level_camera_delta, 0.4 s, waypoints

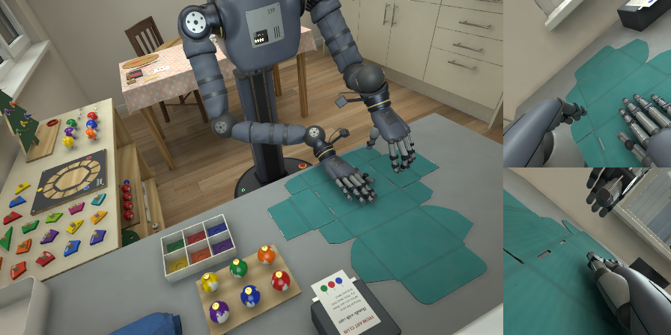R 197 694 612, 17 91 -39, 39 -42 -82, 28, tips 55 104 74, 26 140 101, 5 153 102, -18 145 97, -40 123 85. L 279 561 621, 0 100 0, -36 0 93, 96, tips 15 12 123, 21 -106 124, 4 -106 125, -13 -107 122, -28 -104 102. Base. Camera 1410, -12 65 75, 98 17 0

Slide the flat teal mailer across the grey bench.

R499514500500500500501t501500500i501503496m500500500r500500500l500501500 L500500500 B500500500
